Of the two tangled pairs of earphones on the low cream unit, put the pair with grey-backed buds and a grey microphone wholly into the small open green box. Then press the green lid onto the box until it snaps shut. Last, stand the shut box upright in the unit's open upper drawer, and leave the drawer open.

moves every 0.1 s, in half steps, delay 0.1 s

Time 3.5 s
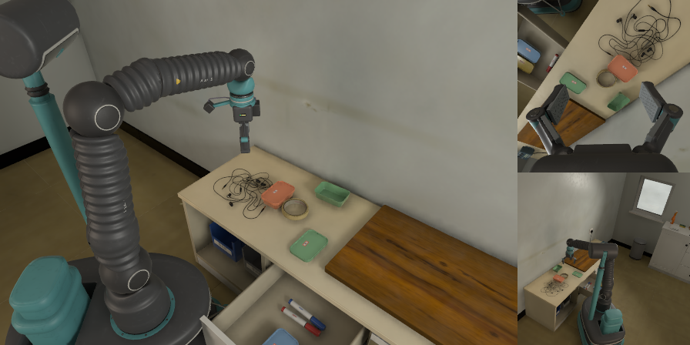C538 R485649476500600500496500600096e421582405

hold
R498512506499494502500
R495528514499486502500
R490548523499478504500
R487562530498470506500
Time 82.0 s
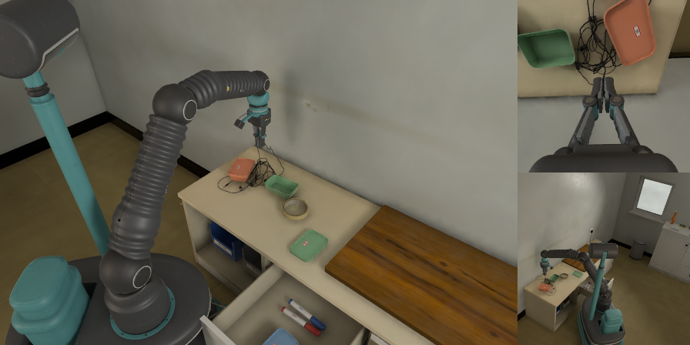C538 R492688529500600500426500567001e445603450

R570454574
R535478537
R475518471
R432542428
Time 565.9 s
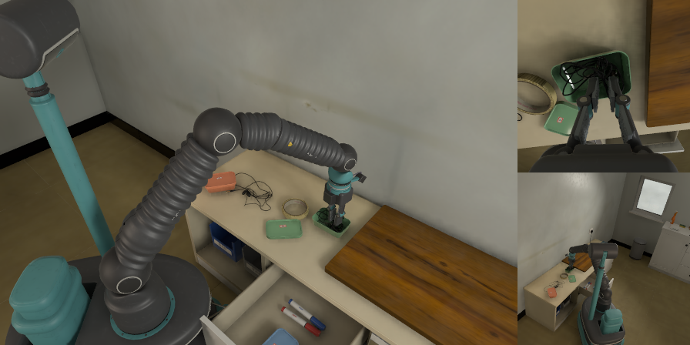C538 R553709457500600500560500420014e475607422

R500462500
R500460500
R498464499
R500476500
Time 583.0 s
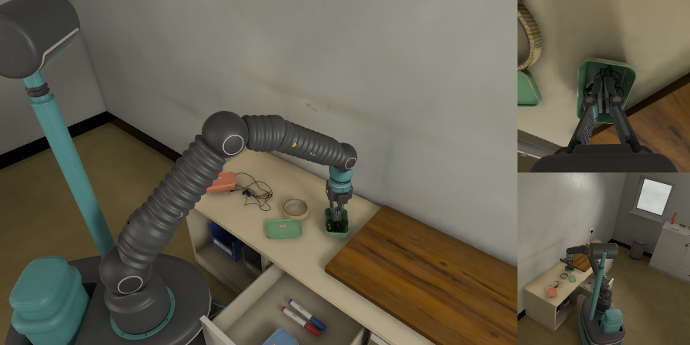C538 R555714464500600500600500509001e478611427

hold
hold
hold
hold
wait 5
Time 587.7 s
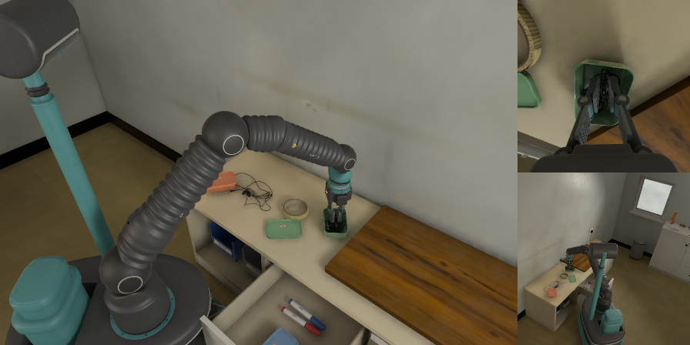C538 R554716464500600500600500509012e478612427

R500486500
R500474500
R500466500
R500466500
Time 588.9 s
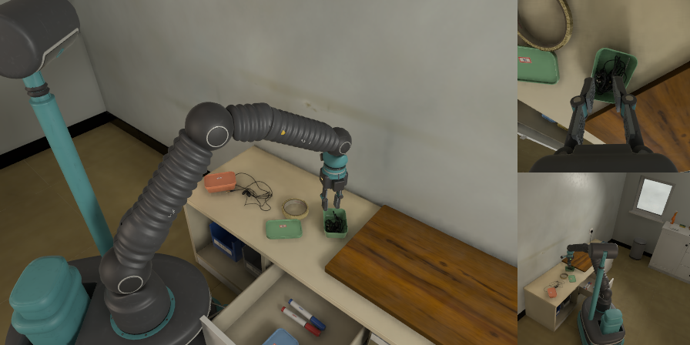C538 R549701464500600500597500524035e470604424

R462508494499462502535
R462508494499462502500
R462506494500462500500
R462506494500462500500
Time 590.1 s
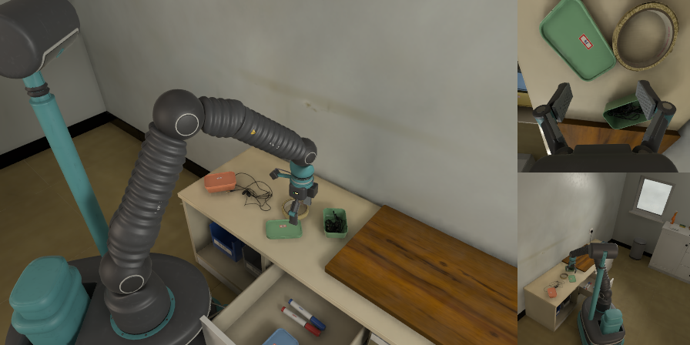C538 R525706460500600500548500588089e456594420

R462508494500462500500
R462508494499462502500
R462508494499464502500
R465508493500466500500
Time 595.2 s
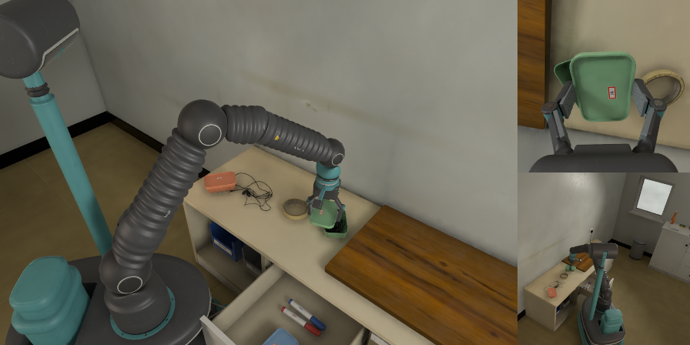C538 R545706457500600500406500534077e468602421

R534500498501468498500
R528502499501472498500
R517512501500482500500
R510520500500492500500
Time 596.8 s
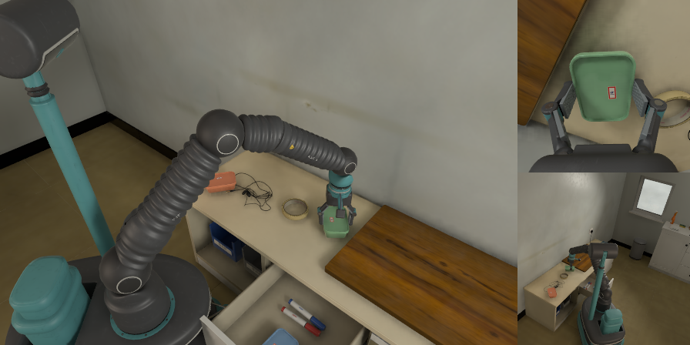C538 R553713457500600500400500508077e476608423

R500506500
hold
hold
R500506500500500500511
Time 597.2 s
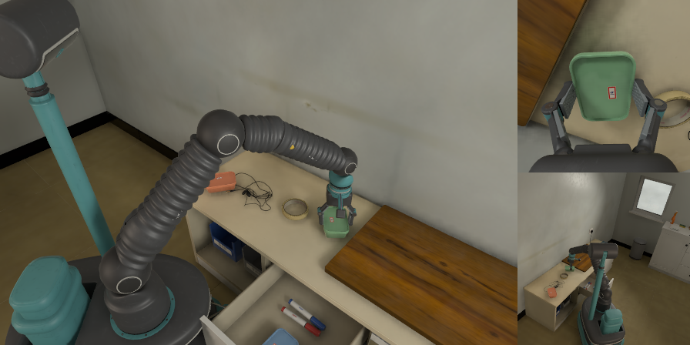C538 R553713457500600500400500508077e476608423

hold
hold
hold
hold
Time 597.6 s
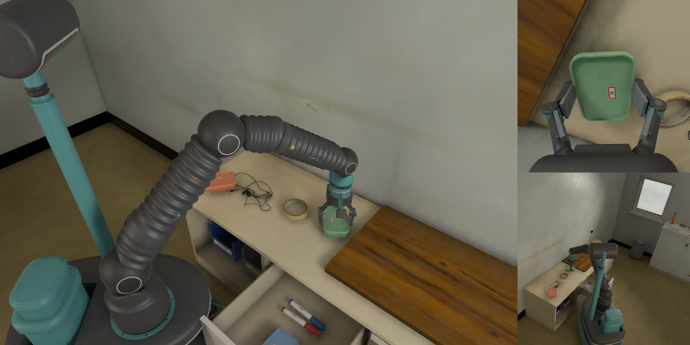C538 R553714457499600500400499508079e477609423

hold
R500496500
R500486500
R500474503
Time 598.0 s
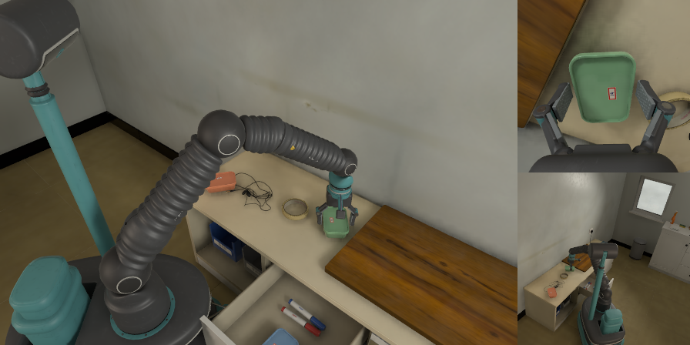C538 R553714457499600500400499508088e477609423

R500470510
R501476516
hold
R500496503
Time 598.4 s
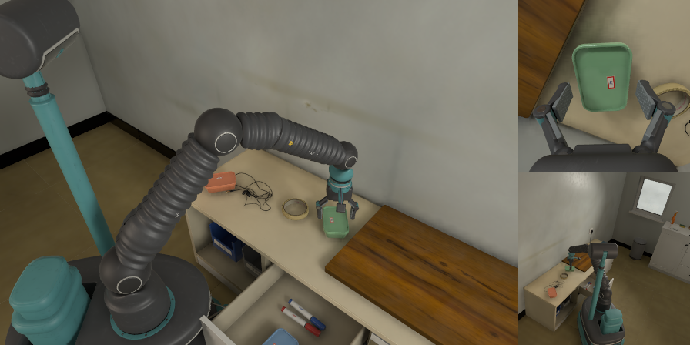C538 R553709459500600500400500508088e475607423

hold
R500498500500500500460
R500500500500500500460
R500500500501500498460
hold
R501498498500500500500
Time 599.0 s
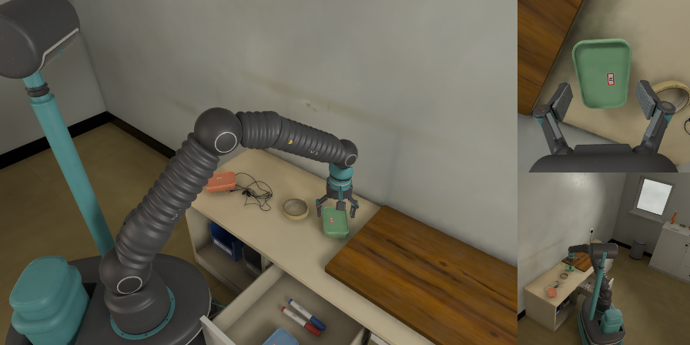C538 R553708460500600500400500508088e475607423

R500500500499500502465
R500500500
hold
R500504500
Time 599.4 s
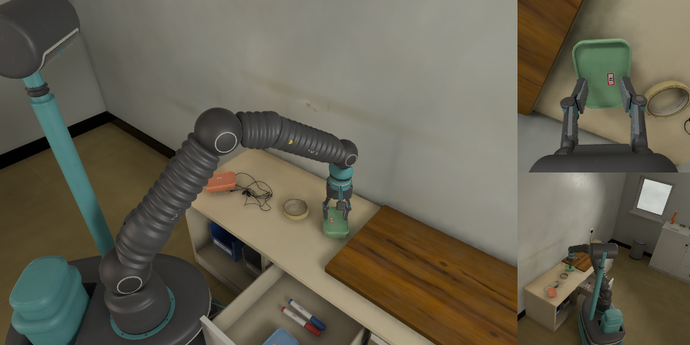C538 R553708460500600500400500508046e475607423

R500510500
R500516500
R500518500
R498518499
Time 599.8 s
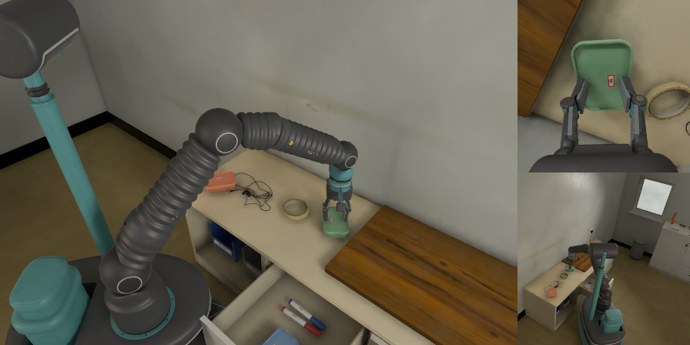C538 R553710460500600500400500508046e476608424

R498518499
R498524499
R498532499
R498534499
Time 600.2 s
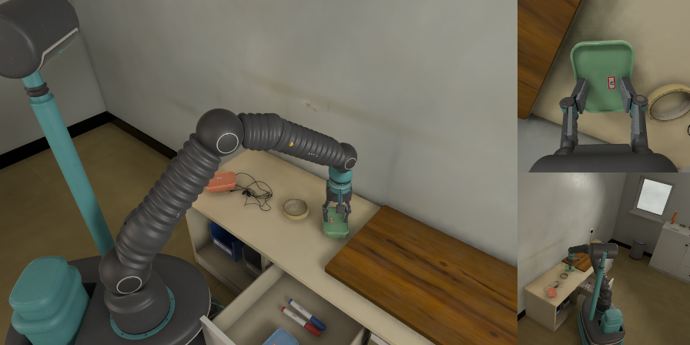C538 R554711460500600500400500508047e476608424

hold
hold
R498514499
R497498500
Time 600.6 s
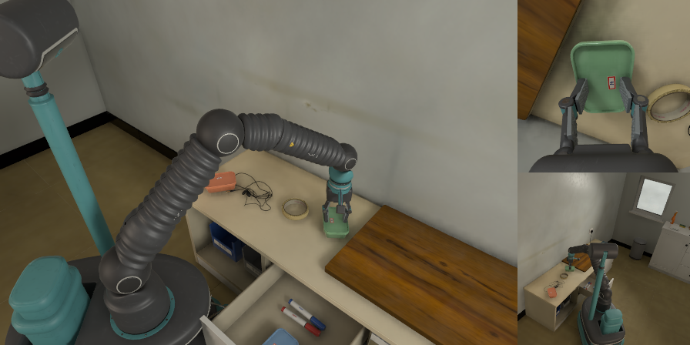C538 R554711460500600500400500508048e476609424

R498486509
R501478516501500498540
R502482514501500498540
R501492506500500500540
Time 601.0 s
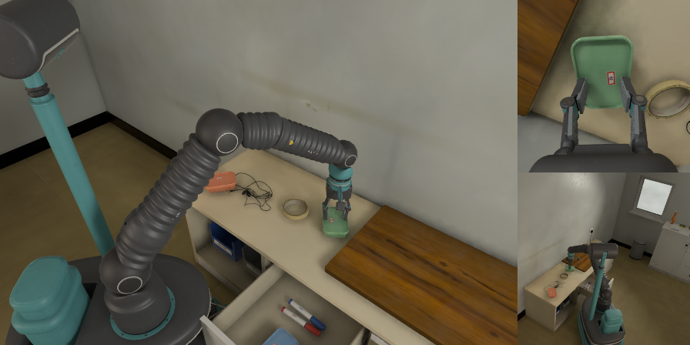C538 R554709461500600500400500508046e475608424

R499498502500500500540
R500500500500500500540
R500500500500500500534
hold
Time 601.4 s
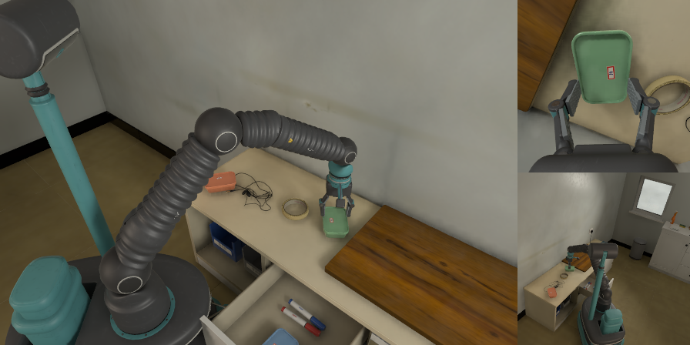C538 R554708462500600500400500508076e475608424

hold
R499502502
R500514510
R502526517
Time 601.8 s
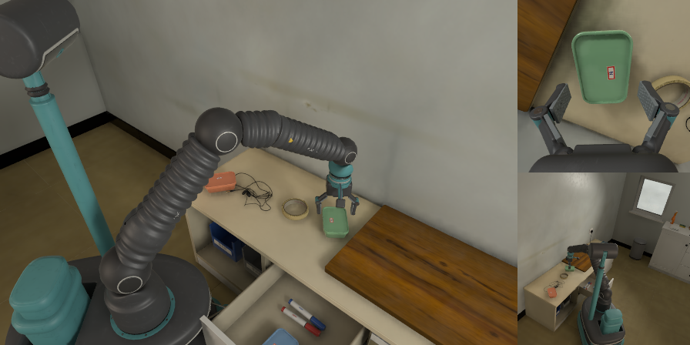C538 R554708462500600500400500508092e475608424

R502536514
R501534506
R500522500
hold
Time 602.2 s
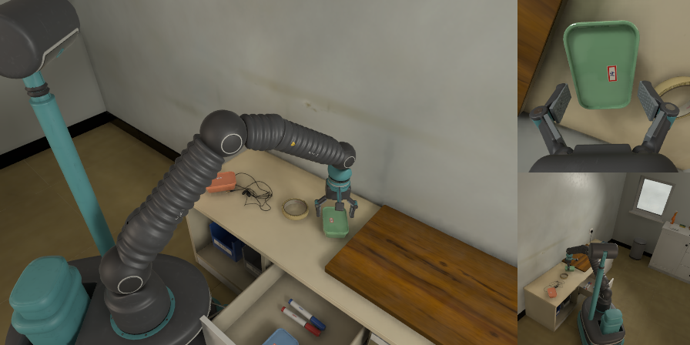C538 R554715465500600500400500508092e478611427

hold
R498500499500500500480
hold
hold
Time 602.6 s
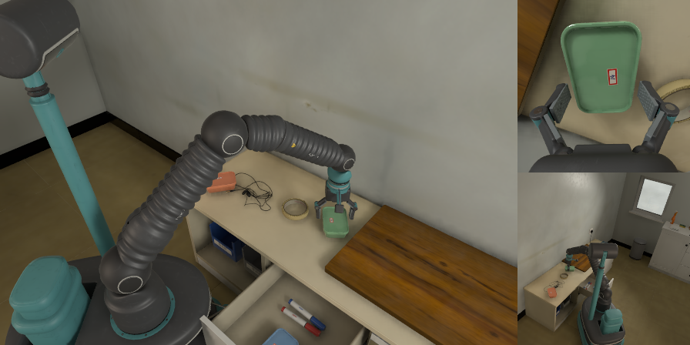C538 R554716465500600500400500508092e478611427

hold
hold
hold
hold
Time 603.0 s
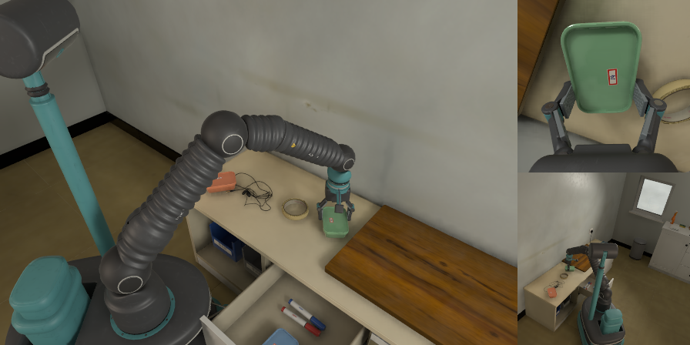C538 R554716465500600500400500508077e478611427

hold
R501476498
R501454498
R498442496500502500500
R491448488500504500500
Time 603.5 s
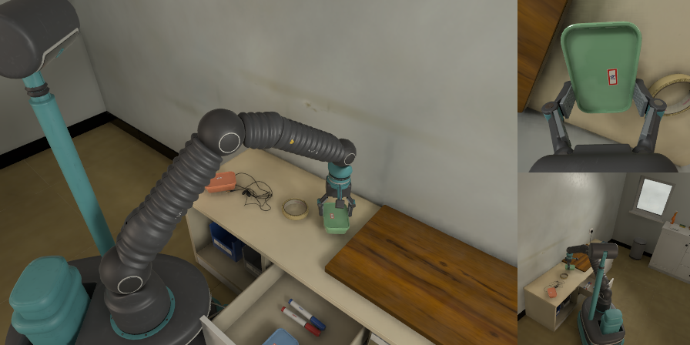C538 R554709464500600500400500508077e476610426

R479456471500514500500
R465470453500526500500
R457480441500532500500
R454484439499532502500
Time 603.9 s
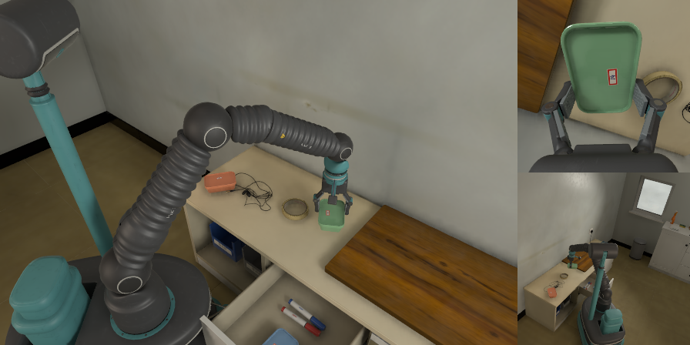C538 R548701457500600501402500521077e470603421

R462488448499526502500
R472490464499520502500
R486494479
R495498494500504500500
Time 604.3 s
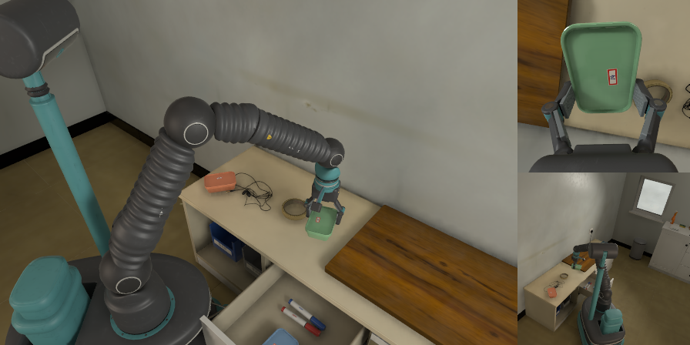C538 R541699448500600500408500538077e463596415

hold
hold
hold
R480500480500504500500
R459502458500510500500
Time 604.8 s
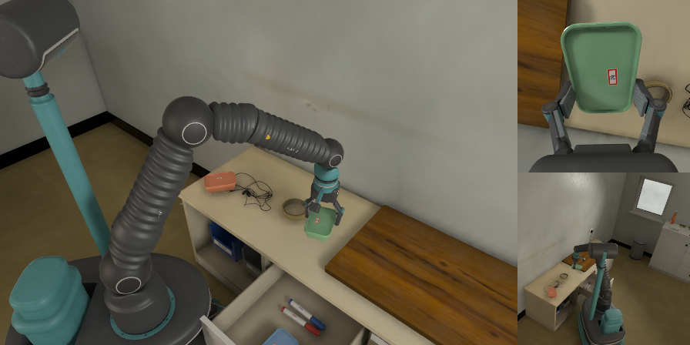C538 R541699447500600500408500539077e462596415

R442502438500514500500
R432504428499516502500
R426502423499518502500
R423502423499518502500
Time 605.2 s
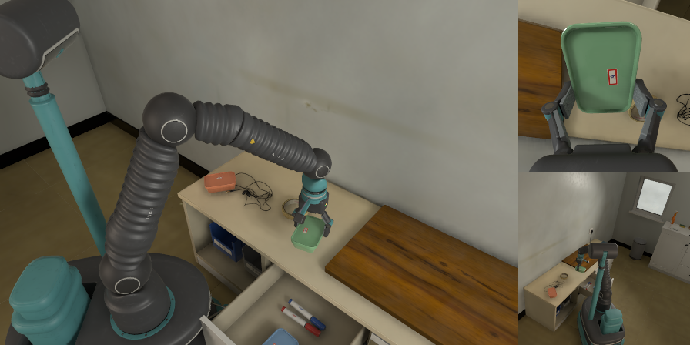C538 R530700436500600501412500547077e453590408

R423504423500518500500
R424504422500518500500
R424504422499518502500
R427508424497518500500
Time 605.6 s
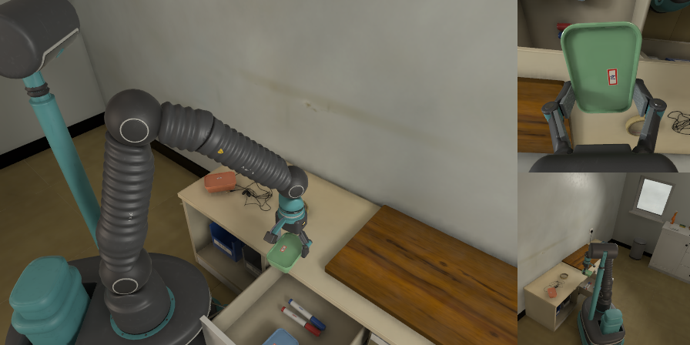C538 R514701419501600501419500558077e438584401

R437528434497516500500
R452552451499512502500
R474574472
R490584490
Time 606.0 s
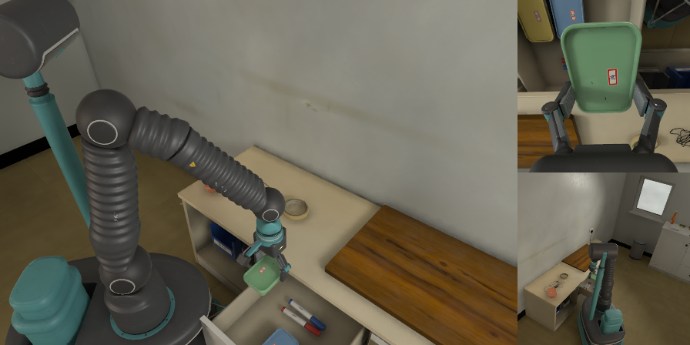C538 R501707406500600501426500567077e430583396

R498590499
R500586500
R500574500
R500556500
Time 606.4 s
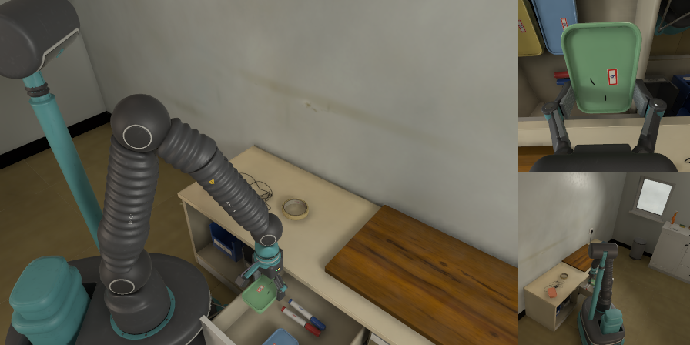C538 R499725404500600500426500568077e446587398

R500530500
R500510500
hold
hold
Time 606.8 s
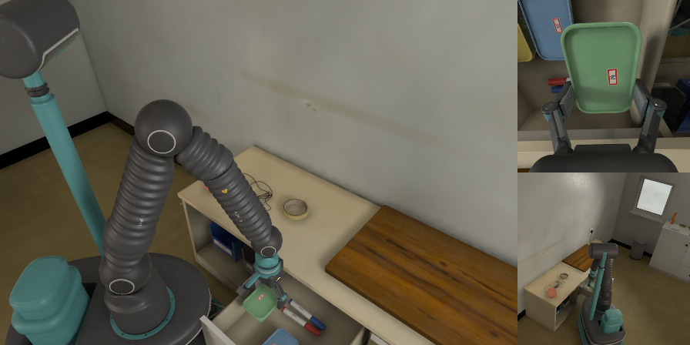C538 R499733404500600500426500568077e454590399

R501522498
R502548497
R502564497
R501564498
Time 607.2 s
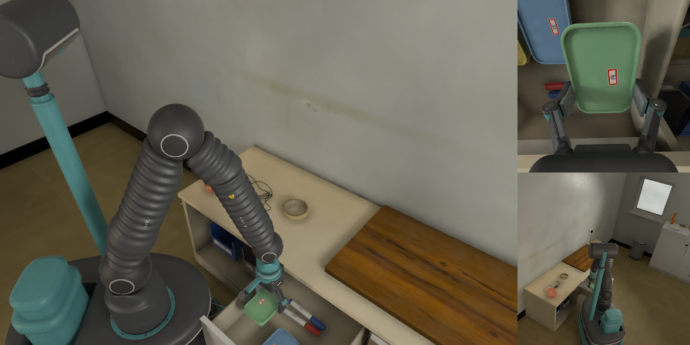C538 R500740404500600500426500568077e459592399

R500560500
R500550500
R500538500
R500530500
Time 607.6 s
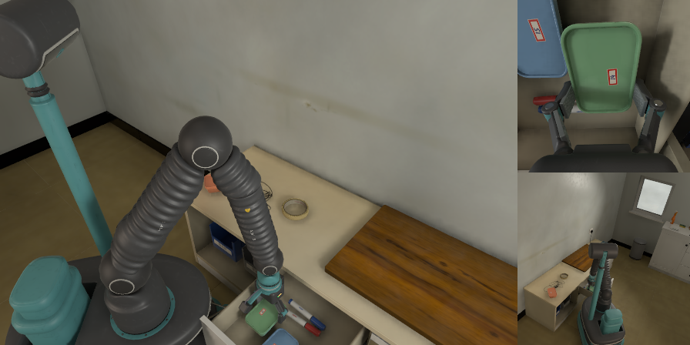C538 R500751404500600500426500568077e472600401

R500526500
R500524500
R500514500
hold
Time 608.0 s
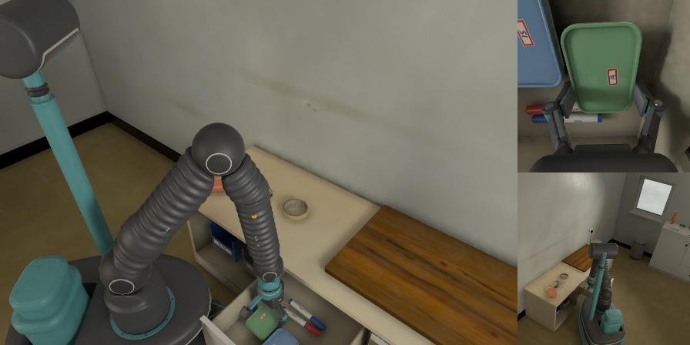C538 R500757404500600500426500568077e477604401

hold
hold
R500502500500500500510
R500502500500500500507
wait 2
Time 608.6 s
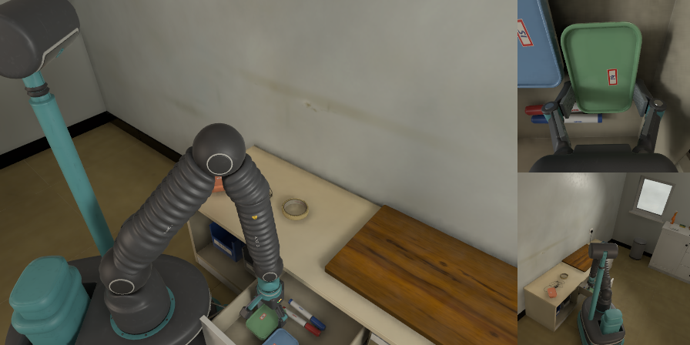C538 R500757404500600500426500568077e478605401

hold
hold
R500488500
R500470500
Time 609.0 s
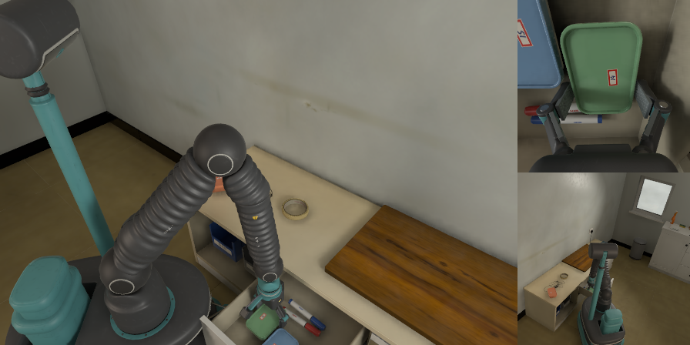C538 R500757404500600500426500568084e478605401

R500456500
R498450499
R500438500
R500420500
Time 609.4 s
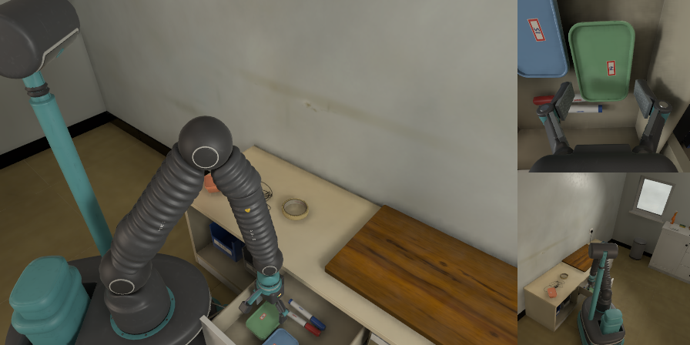C538 R500749404500600500426500568084e470599400

R500406500
R500400500
R502398504
R503398512
